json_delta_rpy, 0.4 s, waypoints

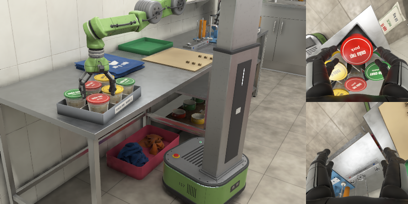R 296 -508 210, 0 0 -100, 40 91 0, 126, tips 18 -74 147, 18 74 147, -18 74 147, -18 -74 147. L 17 796 111, 0 1 -100, 41 91 1, 98, tips 19 57 147, 18 -57 147, -18 -57 147, -18 57 147. Base. Camera -996 1499 610, 64 -65 -40, -70 -71 2

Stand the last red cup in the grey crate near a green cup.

{"right": {"position": {"x": 0.0, "y": -0.3, "z": -0.1}, "rotation": {"roll": 0.1, "pitch": 0.0, "yaw": 0.0}, "index": {"index_x": 0.0, "index_y": -0.1, "index_z": 0.0}, "middle": {"middle_x": 0.0, "middle_y": -0.1, "middle_z": 0.0}}, "left": {"position": {"x": 14.3, "y": -40.9, "z": 76.6}, "rotation": {"roll": -1.0, "pitch": 0.2, "yaw": 12.5}, "thumb": {"thumb_x": 0.0, "thumb_y": 0.6, "thumb_z": -0.1}, "index": {"index_x": 0.0, "index_y": -0.5, "index_z": -0.1}, "middle": {"middle_x": 0.0, "middle_y": -0.6, "middle_z": -0.2}, "ring": {"ring_x": 0.0, "ring_y": -0.3, "ring_z": 0.0}}, "base": {"forward": 0.1, "left": -0.1, "turn_left": 0.0}}
